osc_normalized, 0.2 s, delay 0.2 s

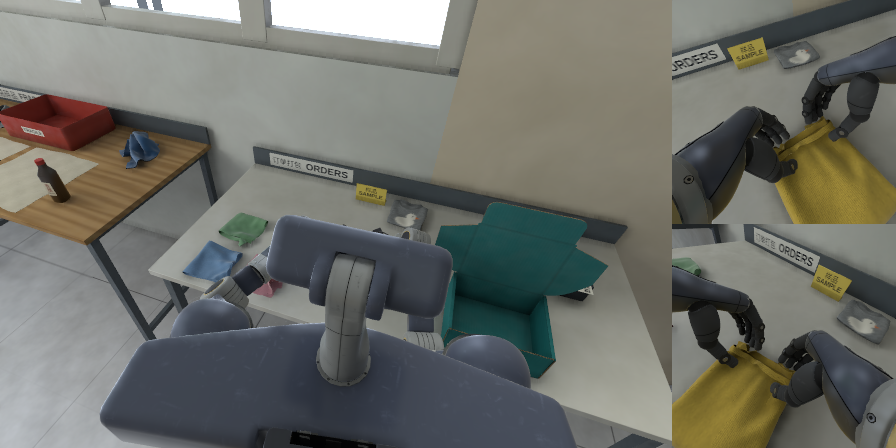R 635 -43 55, -13 41 -90, 98 19 -6, 33, tips 15 23 124, 21 71 125, 4 72 125, -13 71 122, -28 74 110. L 634 33 53, -14 -40 -90, -98 19 6, 34, tips 15 -22 125, 21 -71 126, 4 -71 125, -12 -72 121, -28 -74 109. Base. Camera -181 -3 923, 75 7 -66, 13 -99 4

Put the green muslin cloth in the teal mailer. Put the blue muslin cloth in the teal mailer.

[0.004, -0.004, 0.000, 0.006, -0.021, 0.001, 0.30, 0.000, 0.000, 0.000, 0.000, 0.000, 0.000, 0.000, 0.000, 0.000, 0.000, 0.000, 0.000, 0.000, 0.000, 0.000, 0.005, 0.002, 0.004, -0.002, -0.028, 0.000, 0.30, 0.000, 0.000, 0.000, 0.000, 0.000, 0.000, 0.000, 0.000, 0.000, 0.000, 0.000, 0.000, 0.000, 0.000, 0.000, 0.000, 0.000, 0.000]
